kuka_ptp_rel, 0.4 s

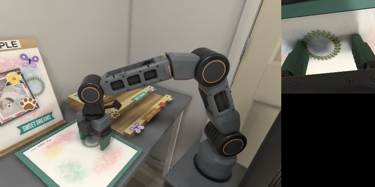R joints -49 23 87 0 70 -54, 377 366 17, 0 1 -100, -97 -23 0, 77. Torso joints 192. Base. Camera 6 596 416, 57 -69 -45, -74 -66 8

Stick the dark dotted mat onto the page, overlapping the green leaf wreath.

PTP_REL {A1 0.48, A2 -4.47, A3 -1.89, A4 -2.75, A5 2.88, A6 0.46}
GRIP(70.2)
